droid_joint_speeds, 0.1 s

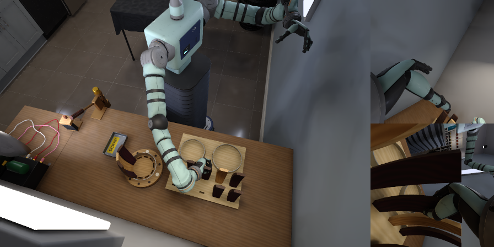R joints 36 51 8 45 138 -132 -88, 485 -470 184, 47 26 -84, -33 94 11, 7, tips 13 26 104, 17 47 105, 3 46 105. L joints 74 38 -27 93 87 -52 94, 540 -20 603, -4 -98 -22, -99 7 -15, 81, tips 13 10 103, 18 -89 104, 3 -89 105. Torso joints 382. Base. Camera 581 -717 1115, -31 37 -88, 82 57 -5

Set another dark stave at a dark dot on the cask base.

[-0.01, 0.03, -0.01, 0.06, 0.05, -0.01, 0.07, 1.00, 0.000, 0.000, 0.000, 0.000, 0.000, 0.000, 0.000, 0.000, 0.000, 0.00, 0.00, 0.00, 0.00, 0.00, 0.00, 0.00, 0.00, 0.000, 0.000, 0.000, 0.000, 0.000, 0.000, 0.000, 0.000, 0.000, 0.000, 0.000, 0.000, 0.00]
